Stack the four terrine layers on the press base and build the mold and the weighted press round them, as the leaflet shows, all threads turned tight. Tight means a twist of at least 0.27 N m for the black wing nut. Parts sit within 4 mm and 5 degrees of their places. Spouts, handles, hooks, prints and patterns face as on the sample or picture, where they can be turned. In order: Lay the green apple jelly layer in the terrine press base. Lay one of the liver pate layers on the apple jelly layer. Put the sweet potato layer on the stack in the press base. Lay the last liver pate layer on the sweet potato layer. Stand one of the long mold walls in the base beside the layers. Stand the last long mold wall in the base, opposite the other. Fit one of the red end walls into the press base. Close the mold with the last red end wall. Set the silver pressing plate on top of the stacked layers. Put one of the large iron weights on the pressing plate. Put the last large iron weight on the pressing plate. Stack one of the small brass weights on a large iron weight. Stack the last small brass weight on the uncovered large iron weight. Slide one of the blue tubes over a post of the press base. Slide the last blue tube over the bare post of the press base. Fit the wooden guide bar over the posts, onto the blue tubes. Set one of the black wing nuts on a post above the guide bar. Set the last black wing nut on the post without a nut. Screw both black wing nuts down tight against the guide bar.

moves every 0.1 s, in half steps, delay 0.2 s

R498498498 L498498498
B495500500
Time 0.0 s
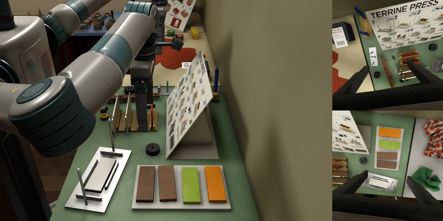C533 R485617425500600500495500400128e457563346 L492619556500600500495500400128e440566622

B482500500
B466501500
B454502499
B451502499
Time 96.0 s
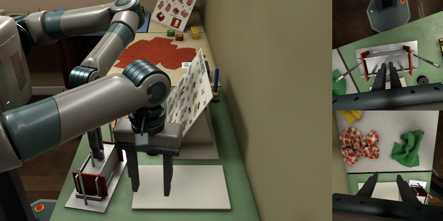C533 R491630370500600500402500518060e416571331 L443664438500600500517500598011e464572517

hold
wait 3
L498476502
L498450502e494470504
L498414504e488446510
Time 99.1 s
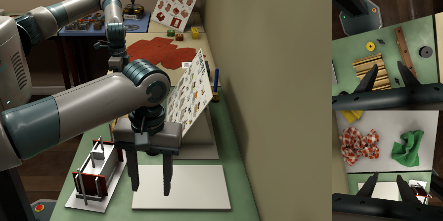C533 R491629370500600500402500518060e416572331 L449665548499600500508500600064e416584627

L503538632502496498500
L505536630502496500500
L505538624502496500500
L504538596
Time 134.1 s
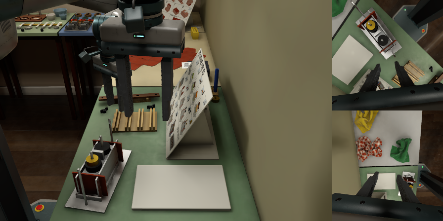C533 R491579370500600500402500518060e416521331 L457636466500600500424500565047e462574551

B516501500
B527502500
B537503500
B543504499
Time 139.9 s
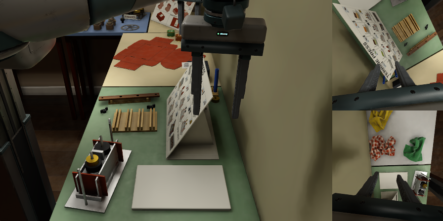C533 R523579371500600500402500518060e448521332 L521596540500600499406501534049e472547609

L530486539500454500500
L532502543500454498500
L536516549500454498500
L542528554498452498500
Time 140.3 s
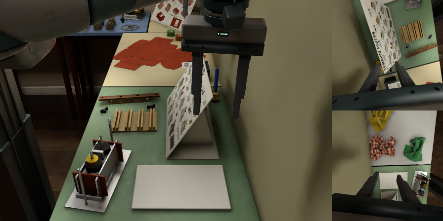C533 R524579371500600500402500518060e448521332 L526593546501600498400501507049e471545610

L549540560498452498500e494510506
L551548562500452498500e492514506
L551554560500454498500
L548556552500454498500
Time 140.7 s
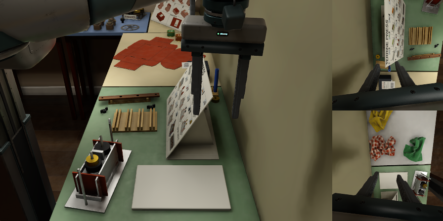C533 R524579371500600500402500518060e448521332 L536600557502600498403501475049e469547612

L544562544500454498500
L541568534500452498500
L539574528500452496500
L537582518502452496500
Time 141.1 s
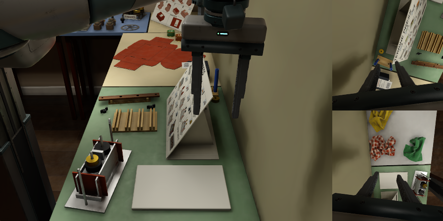C533 R524579371500600500402500518060e448520332 L544611565503600498414501449049e470552611

L534588511502454496500
L530592499502454498500
L528594493500454498500
L526594489500454498500e521544465
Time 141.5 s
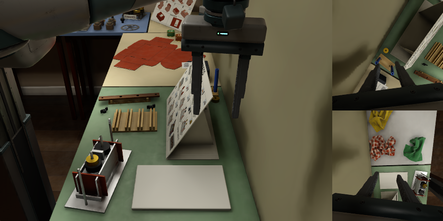C533 R524579371500600500402500518060e448520332 L549625566504600500429503430049e472559608

L524592489500454496500e521544465
L520590489500460496500e521540465
L514584491500468498500
L508576496500480498500
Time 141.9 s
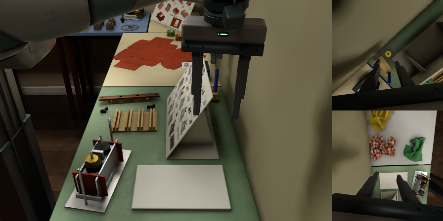C533 R524579371500600500402500518060e447521332 L554641564505600501451503413049e474566603

L502564498
L500540500
hold
hold
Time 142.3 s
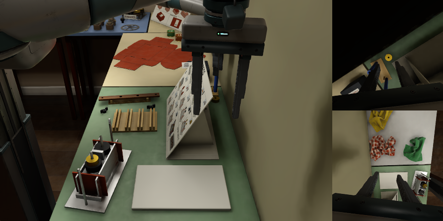C533 R524579371500600500402500518060e447521332 L555653564505600501459503409049e475572600

hold
hold
L498498500e510484494
Le514466495
Le518452495
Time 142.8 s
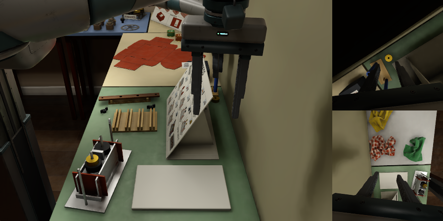C533 R523579371500600500402500518060e447521332 L555654564505600501458503409049e475571600

Le520450493
Le522448489
Le519452487
Le519452485
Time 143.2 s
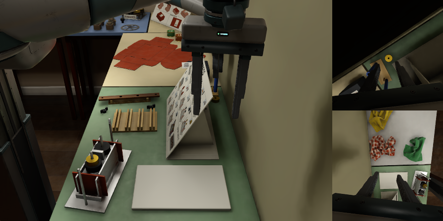C533 R524579371500600500402500518060e447521332 L555654564506600501458503409049e478563600

Le519454483
Le519452481
Le521452477
Le525452471
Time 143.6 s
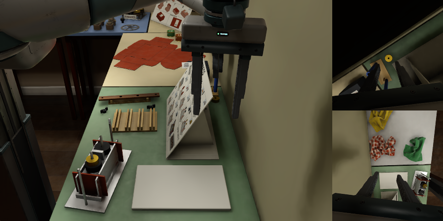C533 R524579371500600500402500518060e447521332 L555654564506600501458503409049e480554598

Re508498506 Le523454469
Le523458469
Re506502504 Le521460467
Le521462465
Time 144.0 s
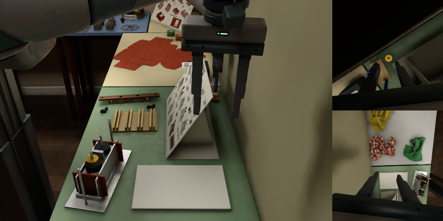C533 R524579371500600500402500518060e447521332 L556654564506600501458503409049e483545595

Le519468467
hold
hold
hold
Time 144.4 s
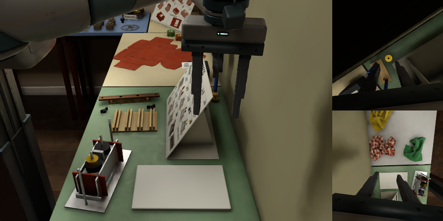C533 R524579371500600500402500518060e448521332 L556654564506600501458503409049e486538591

hold
L496514502e502526498
Re508506506 L496536500e502550498
L496568500e498584500
L498588500e498610496
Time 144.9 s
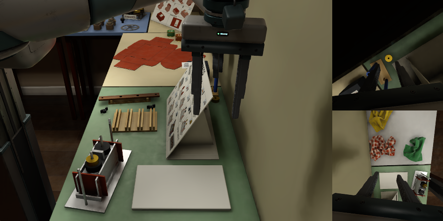C533 R523579371500600500402500518060e447521332 L556655564506600501458503409049e486541591

L496604502
L496606504
L496586502
L496562500
